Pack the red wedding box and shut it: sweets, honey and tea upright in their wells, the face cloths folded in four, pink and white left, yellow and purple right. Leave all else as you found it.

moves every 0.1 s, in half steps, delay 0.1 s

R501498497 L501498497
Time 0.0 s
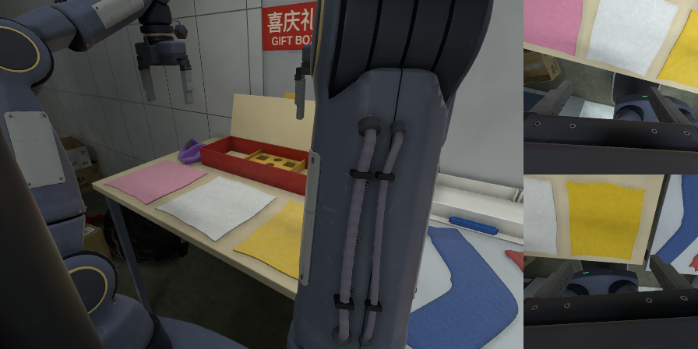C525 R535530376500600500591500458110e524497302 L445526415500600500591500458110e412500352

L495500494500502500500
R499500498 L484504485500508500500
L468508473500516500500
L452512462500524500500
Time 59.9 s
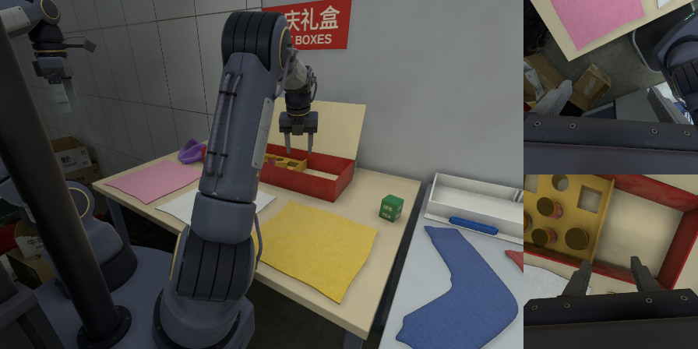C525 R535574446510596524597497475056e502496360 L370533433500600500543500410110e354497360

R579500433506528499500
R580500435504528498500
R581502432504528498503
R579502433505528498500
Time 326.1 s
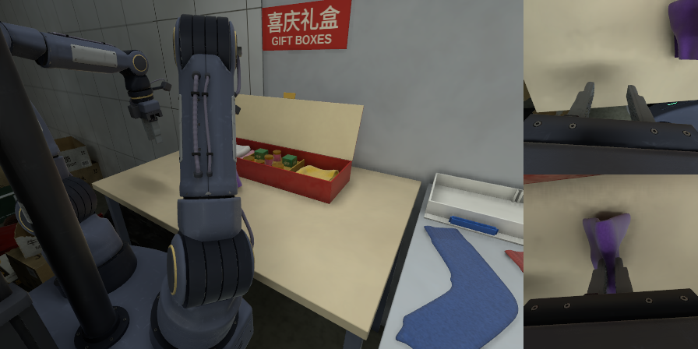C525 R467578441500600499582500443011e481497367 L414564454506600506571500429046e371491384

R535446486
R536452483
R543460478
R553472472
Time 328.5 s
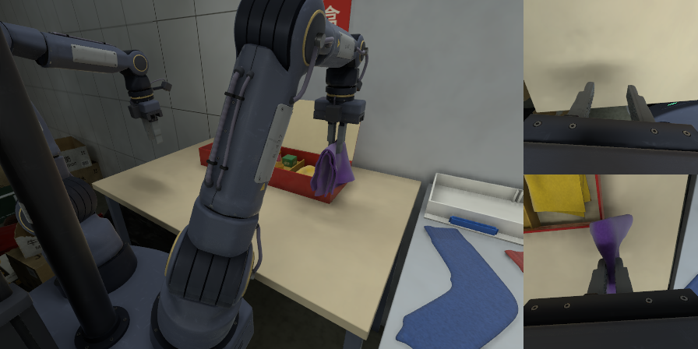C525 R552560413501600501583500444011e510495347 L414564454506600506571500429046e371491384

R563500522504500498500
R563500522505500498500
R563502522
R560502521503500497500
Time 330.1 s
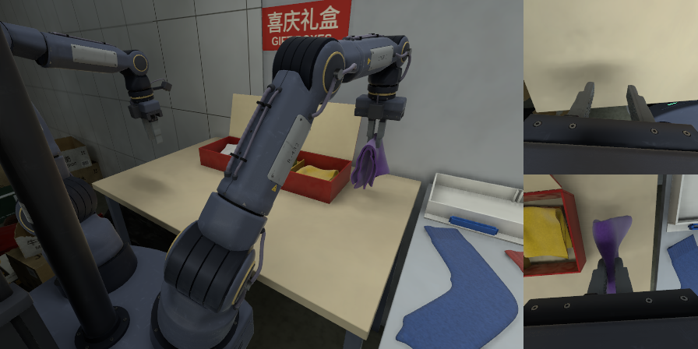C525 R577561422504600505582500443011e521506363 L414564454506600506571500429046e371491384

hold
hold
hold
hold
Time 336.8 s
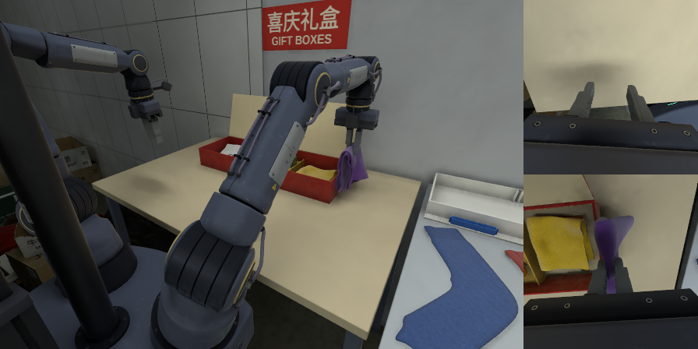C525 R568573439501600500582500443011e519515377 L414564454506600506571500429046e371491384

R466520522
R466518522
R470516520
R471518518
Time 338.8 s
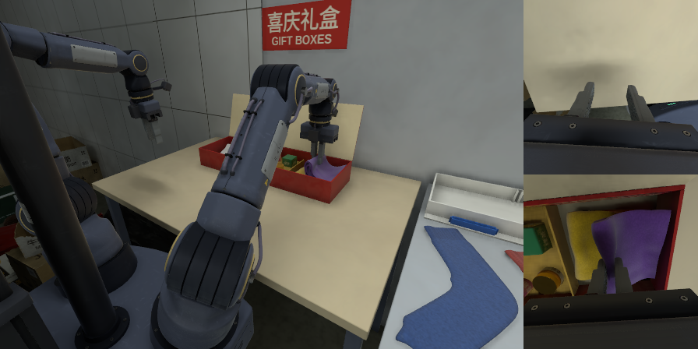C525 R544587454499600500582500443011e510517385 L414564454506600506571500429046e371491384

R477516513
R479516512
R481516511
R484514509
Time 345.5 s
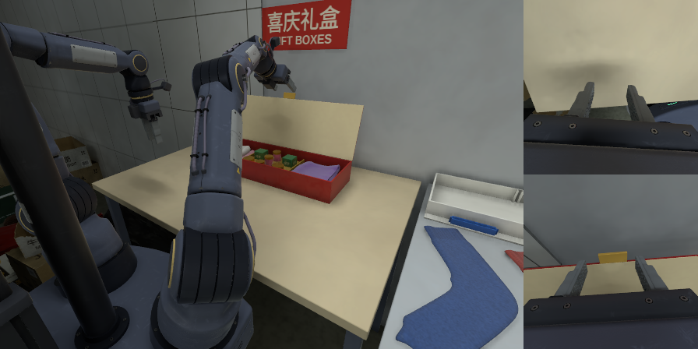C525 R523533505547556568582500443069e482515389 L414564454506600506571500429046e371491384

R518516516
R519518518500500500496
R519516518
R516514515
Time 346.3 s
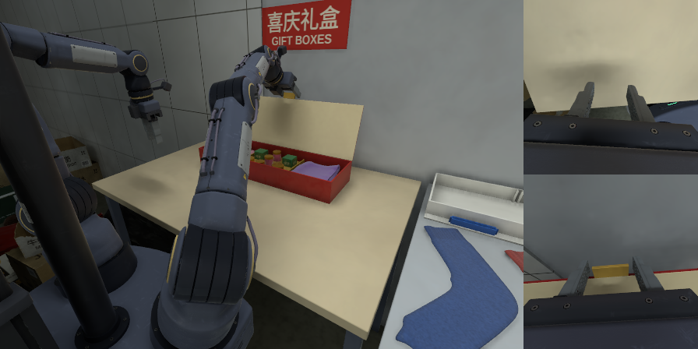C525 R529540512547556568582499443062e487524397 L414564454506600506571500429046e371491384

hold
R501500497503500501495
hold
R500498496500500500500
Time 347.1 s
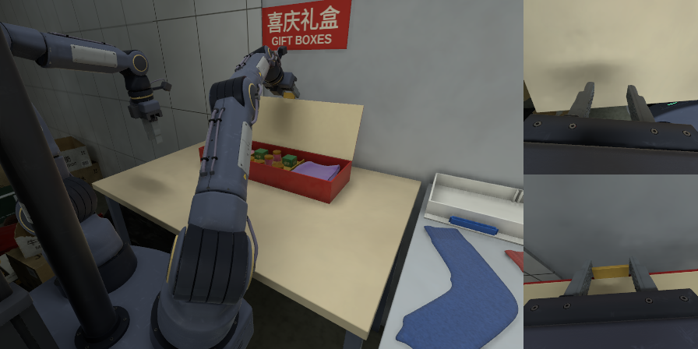C525 R529540512547556568582500443052e487524397 L414564454506600506571500429046e371491384

hold
R501498497500500500495
hold
hold
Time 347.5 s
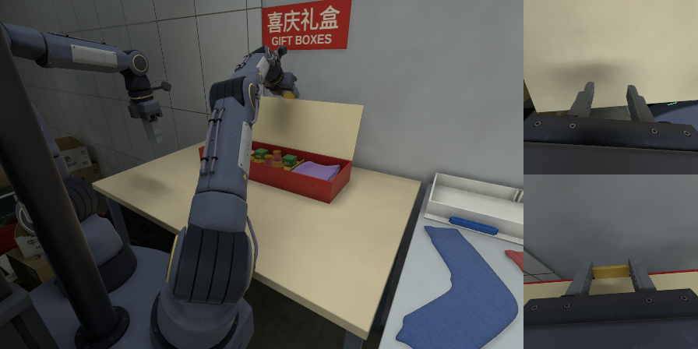C525 R529540512547556568582500443050e487524397 L414564454506600506571500429046e371491384

hold
R494494487
R487492477
R481490469502500499500
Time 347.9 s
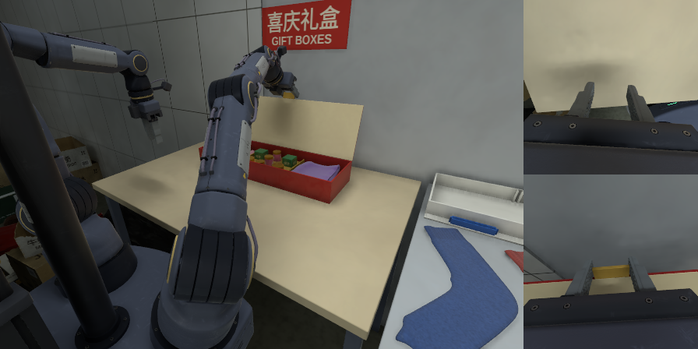C525 R527539510547556569583500444050e485520394 L414564454506600506571500429046e371491384

R480492465
R476492461
R475494459
R474496457500502500500
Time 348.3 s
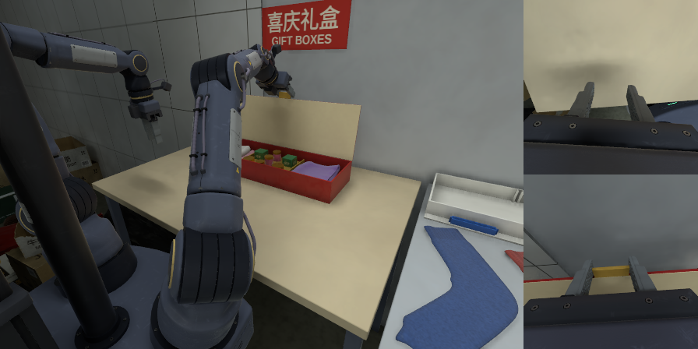C525 R522538503547555569583500444050e480511385 L414564454506600506571500429046e371491384

R474498457502500499500
R473502455
R473504455
R474508457501502502500
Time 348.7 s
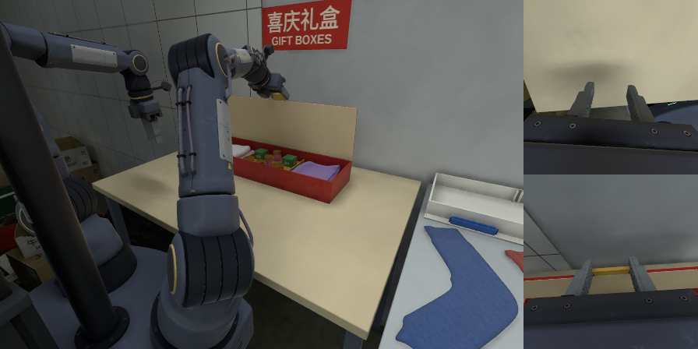C525 R516539494548553570583500444050e474503376 L414564454506600506571500429046e371491384

R475508459
R478510462
R481510467501500502500
R484510470
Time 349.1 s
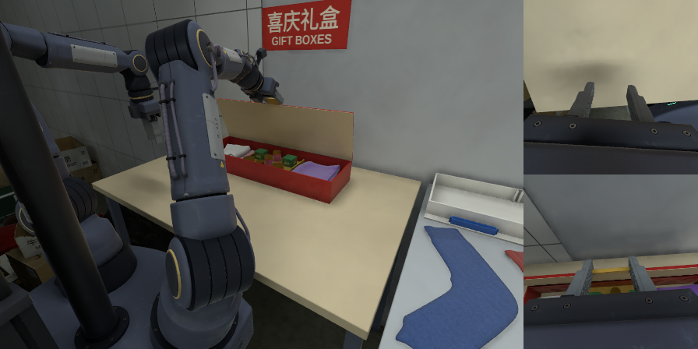C525 R511541487548553570583499444050e468500369 L414564454506600506571500429046e371491384

R487508475503502501500
R493504484
hold
hold
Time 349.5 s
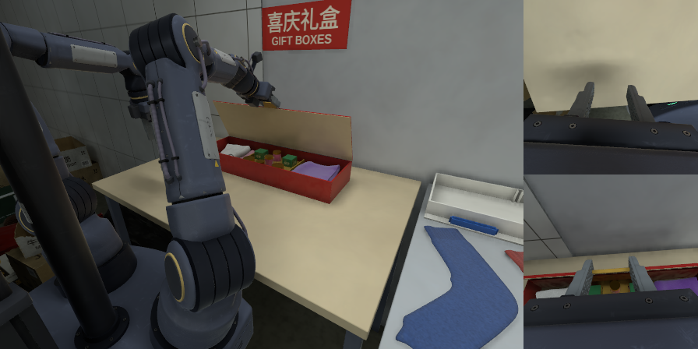C525 R509542484548552570583500444050e466499366 L414564454506600506571500429046e371491384

R497502488
R490508478
R486514474
R484516470
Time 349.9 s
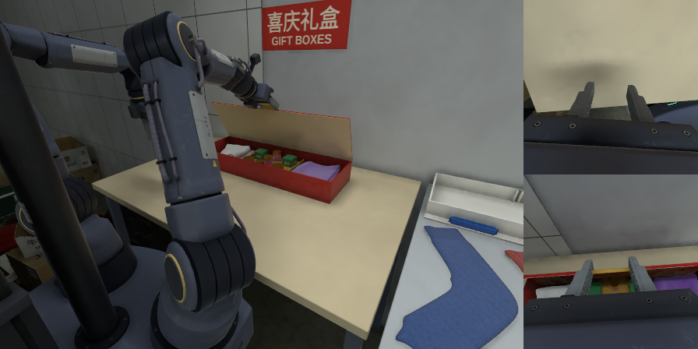C525 R507544481548552571583500444050e463498364 L414564454506600506571500429046e371491384

R481520469500500500500
R481522467503500501500
R480528465
R480530465
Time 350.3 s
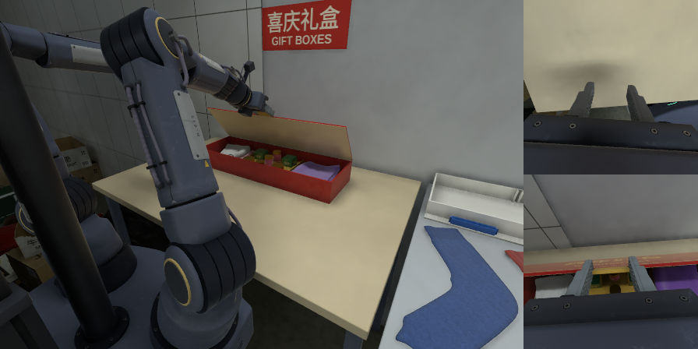C525 R503549475548551571583500444050e459498360 L414564454506600506571500429046e371491384

R481534467500500500500
R481536467
R481540469503502501500
R482542471
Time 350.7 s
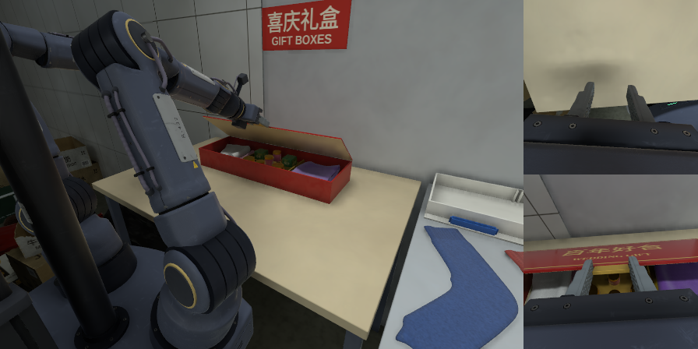C525 R498558468549550571583499444050e448500356 L414564454506600506571500429046e371491384

R483544473
R487544475500500500500
R487546477502500499500
R491544480
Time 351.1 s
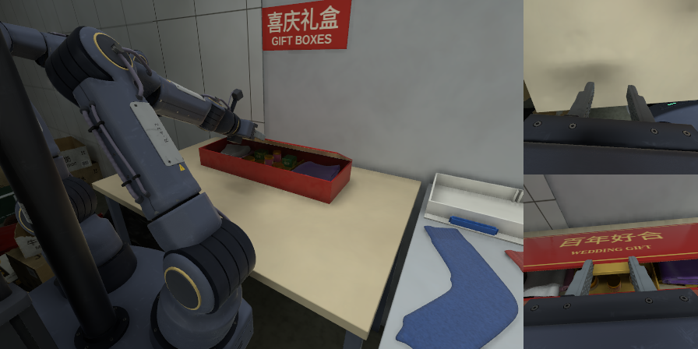C525 R495567463550549572582500443050e438506356 L414564454506600506571500429046e371491384

R492544482
R493542485500500500500
R494540487
R497536488500500500500
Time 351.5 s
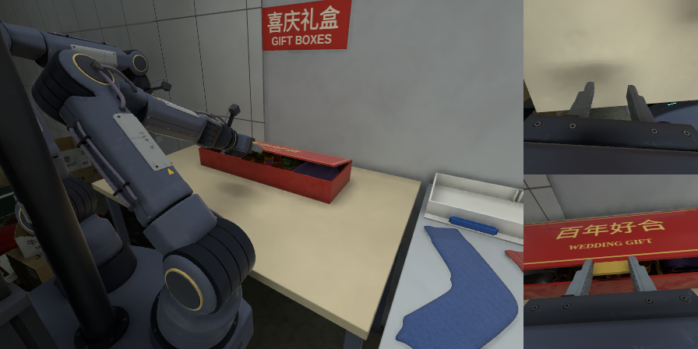C525 R493576461550548572583500444050e431511357 L414564454506600506571500429046e371491384

R498532490
R499528492500500500500
R499516494
hold
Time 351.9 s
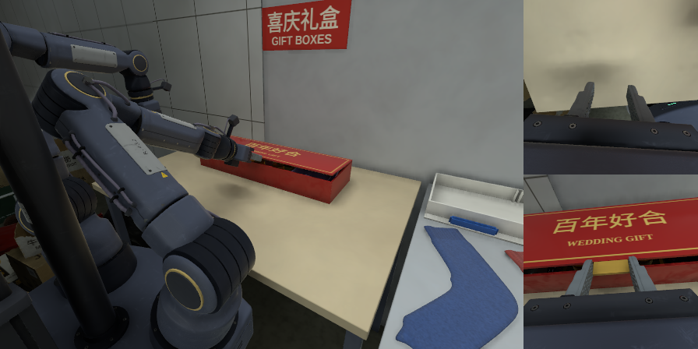C525 R493582460550547573583500444050e425518359 L414564454506600506571500429046e371491384

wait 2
R503504497
R503510497
R503512497
R503512497
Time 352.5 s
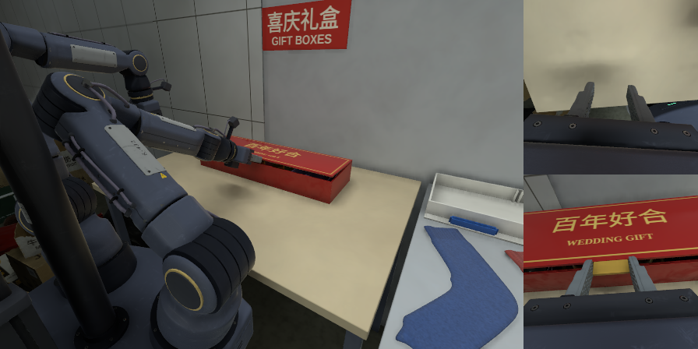C525 R492584460550547573583500444050e424519360 L414564454506600506571500429046e371491384

R503510497
R503510497
R503510497
R503508497
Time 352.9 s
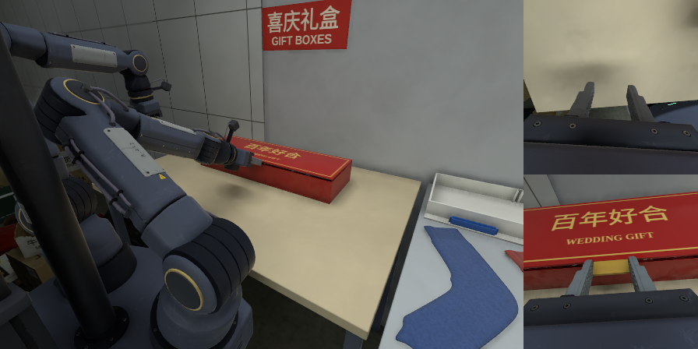C525 R492586459550547573583500444050e423521361 L414564454506600506571500429046e371491384

R503506497
R503506497
R503506497
R503506497
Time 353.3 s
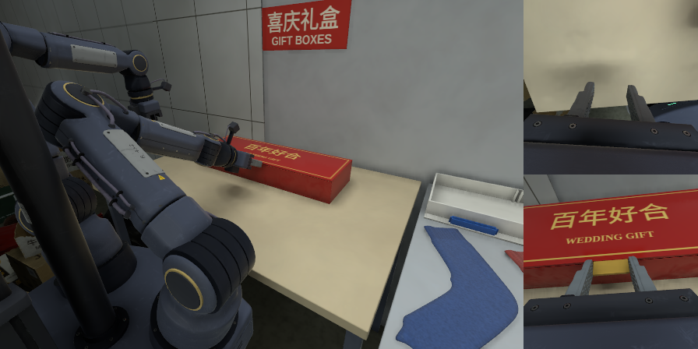C525 R492587459550547573583500444050e422522361 L414564454506600506571500429046e371491384

R501498497500500500500
hold
hold
R503500497
hold
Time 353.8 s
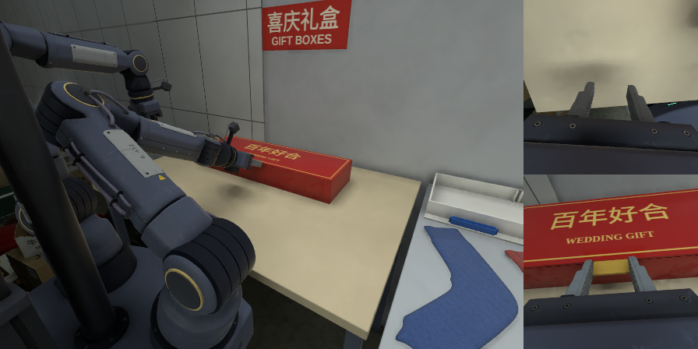C525 R492587459550547573583500444050e422522361 L414564454506600506571500429046e371491384

hold
R501498497
hold
hold
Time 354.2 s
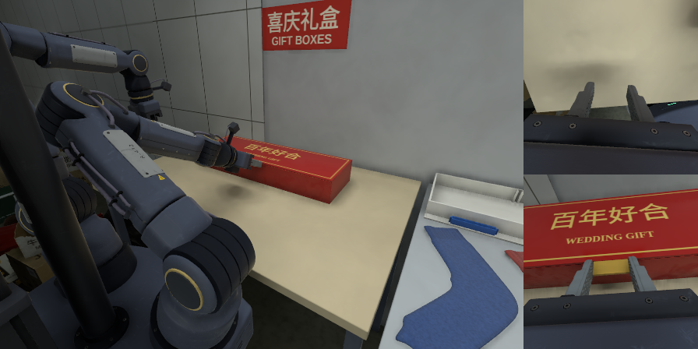C525 R492587459550547573583500444050e422522361 L414564454506600506571500429046e371491384

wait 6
R501498497500500500516
hold
hold
hold
hold
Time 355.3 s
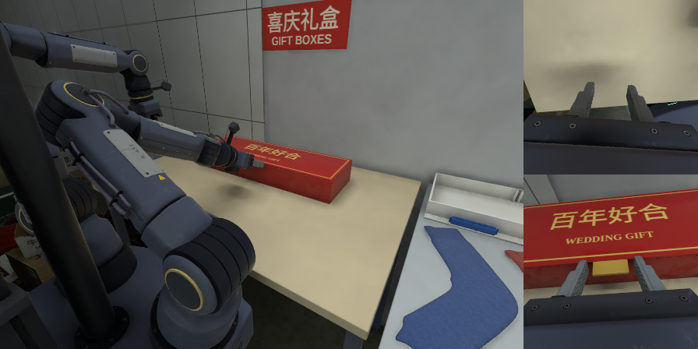C525 R492587459550547573583500444066e423522361 L414564454506600506571500429046e371491384

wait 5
R499500498
hold
hold
hold
hold
R502498499
hold
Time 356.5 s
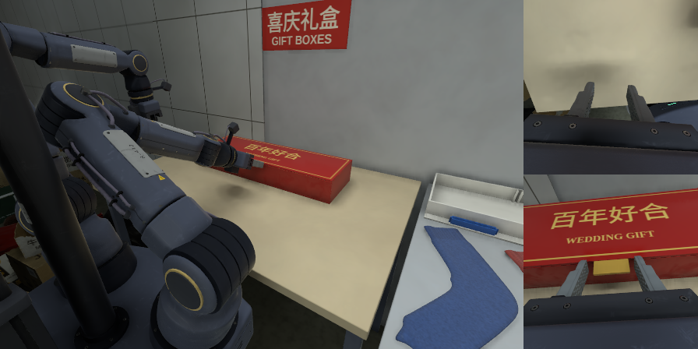C525 R492587459550547573583500444066e422522361 L414564454506600506571500429046e371491384

hold
hold
Re496504500
Re493506499
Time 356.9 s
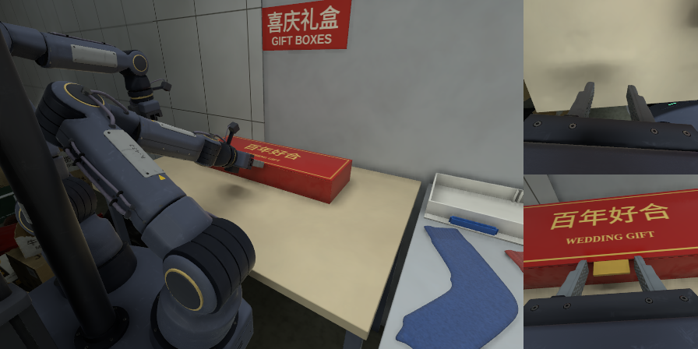C525 R492587460550547573583500444066e422522361 L414564454506600506571500429046e371491384

Re495506498
R499496492
R496494486
R490490478
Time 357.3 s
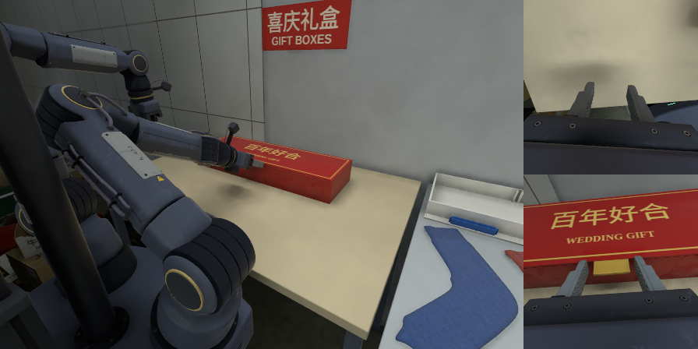C525 R492587459550547573583500444066e421522360 L414564454506600506571500429046e371491384

R482486471
R483482464499500503500
R488482459497498503500
R495486474e521464473
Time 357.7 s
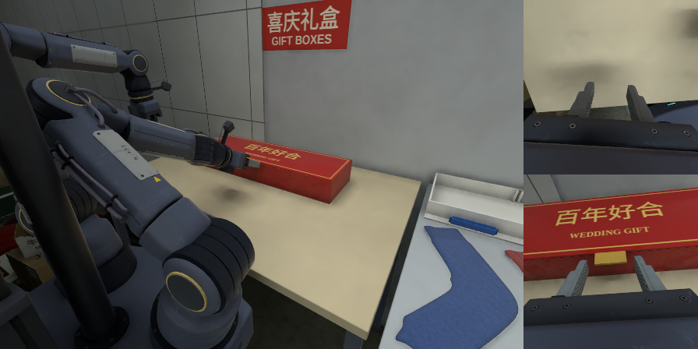C525 R489584452549548573583500444066e422517351 L414564454506600506571500429046e371491384

R500494489
Re515484500
Re522478501
R501498497500500500500
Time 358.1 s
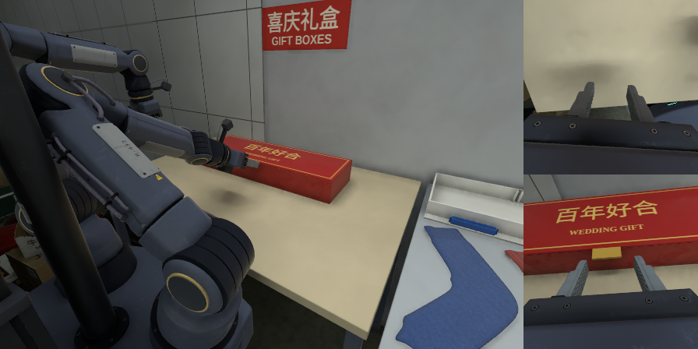C525 R488583450548549573583500444066e426513350 L414564454506600506571500429046e371491384

Re544464504
Re567450507
R504496494498500501500e579446504
R510486474495498504500e583444480
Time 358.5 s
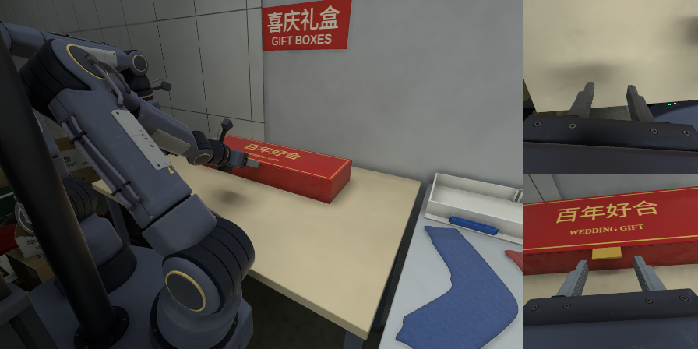C525 R488583450549549572583500444066e439503351 L414564454506600506571500429046e371491384

R520476452490494507500e585444455
R526470442486492508500e598444440
R531470442486492508503e618450435
R534470439484492509500e637458429
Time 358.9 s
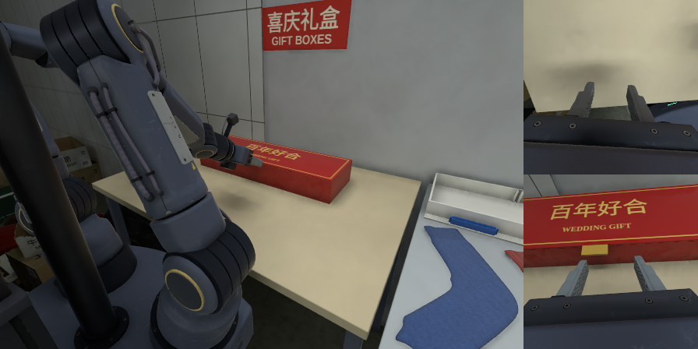C525 R493577441543557570585500448066e461491340 L414564454506600506571500429046e371491384

R534472439484492509500e646472425
R532472439484492509500e645492423
R530470440485494507500e639510424
R529472443485494507500
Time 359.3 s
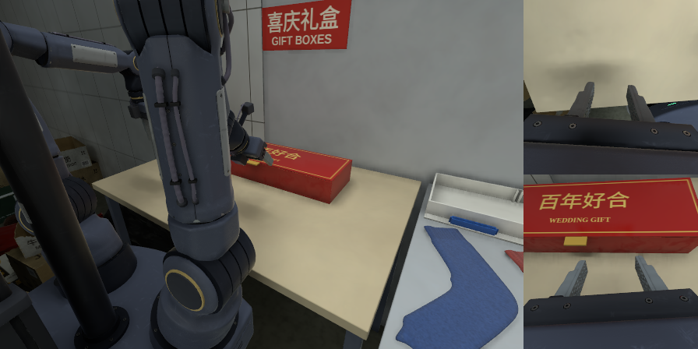C525 R500571428534567565589500454069e493489323 L414564454506600506571500429046e371491384

R527476448486494508500
R520480462490494507500
R512486477495498502500
R504494489497500499500
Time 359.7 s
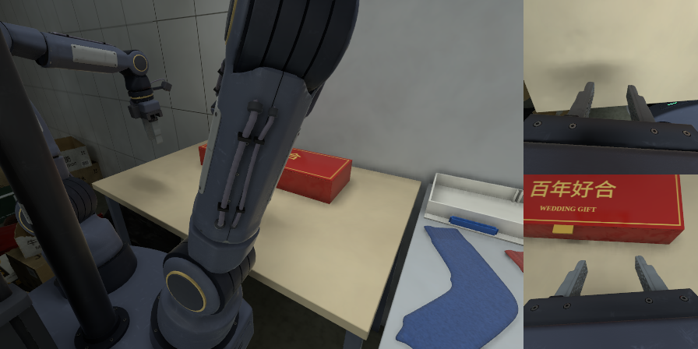C525 R505567418528574561591501458069e512495313 L415564454506600506571500429046e371491384

hold
R499498498
hold
hold
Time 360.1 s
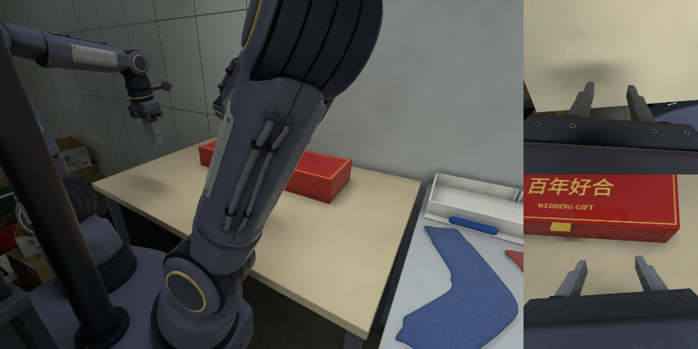C525 R505566418528575560591500458069e512495313 L414564454506600506571500429046e371491384

hold
hold
hold
hold
